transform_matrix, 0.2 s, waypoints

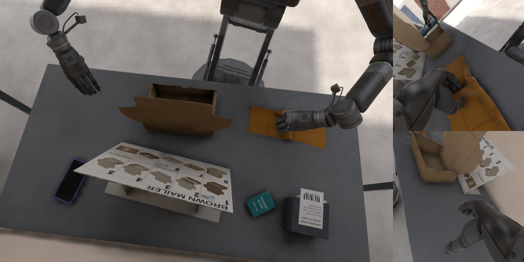R 458 -491 871, 1 2 -100, 62 79 2, 92, tips 15 -7 124, 21 100 125, 4 100 125, -13 101 122, -27 99 105. L 358 272 794, 0 -1 -100, -14 99 -1, 24, tips 16 -31 122, 21 -69 125, 4 -72 124, -13 -70 122, -28 -72 109. Base. Camera 760 20 1655, -29 -9 -95, -32 95 1
right matrix: -0.786 0.619 0.010 0.458 0.619 0.785 0.018 -0.491 0.004 0.020 -1.000 0.871; gripper: 0.092; thumb: 0.015 -0.007 0.124; index: 0.021 0.100 0.125; middle: 0.004 0.100 0.125; ring: -0.013 0.101 0.122; little: -0.027 0.099 0.105
left matrix: -0.990 -0.140 -0.001 0.358 -0.140 0.990 -0.009 0.272 0.002 -0.008 -1.000 0.794; gripper: 0.024; thumb: 0.016 -0.031 0.122; index: 0.021 -0.069 0.125; middle: 0.004 -0.072 0.124; ring: -0.013 -0.070 0.122; little: -0.028 -0.072 0.109
base: 0.000 0.000 0.000

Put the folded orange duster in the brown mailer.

right matrix: -0.786 0.619 0.009 0.458 0.619 0.785 0.017 -0.491 0.003 0.019 -1.000 0.871; thumb: 0.015 -0.006 0.124; little: -0.028 0.100 0.104
left matrix: -0.990 -0.140 -0.004 0.358 -0.140 0.990 -0.003 0.274 0.004 -0.003 -1.000 0.791; gripper: 0.017; thumb: 0.016 -0.034 0.122; index: 0.021 -0.065 0.124; middle: 0.004 -0.069 0.124; ring: -0.013 -0.066 0.122; little: -0.028 -0.068 0.109
